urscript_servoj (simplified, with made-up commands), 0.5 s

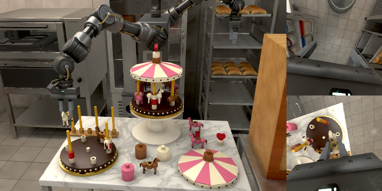R joints 52 140 -124 66 -29 43 -52, -254 -805 211, 0 -16 -99, -100 1 0, 25. L joints 131 -10 -115 70 -74 49 168, 527 -25 363, 0 0 -100, 0 100 0, 110. Torso joints 825. Base. Camera 213 -1803 755, -13 91 -40, 99 13 -2
right: servoj([0.9065, 2.4409, -2.1625, 1.1571, -0.5008, 0.7443, -0.8999])
right: rq_move(197)
left: servoj([2.2827, -0.1741, -2.0062, 1.2234, -1.2991, 0.8465, 2.9272])
left: rq_move(0)
set_torso([0.825])
set_base([0.000, 0.000, 0.0000])

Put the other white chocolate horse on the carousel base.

right: servoj([1.1234, 2.3778, -2.3373, 1.0753, -0.4495, 0.6479, -0.9570])
right: rq_move(202)
left: servoj([2.2828, -0.1731, -2.0055, 1.2252, -1.2992, 0.8454, 2.9280])
set_base([0.000, 0.000, 0.0002])
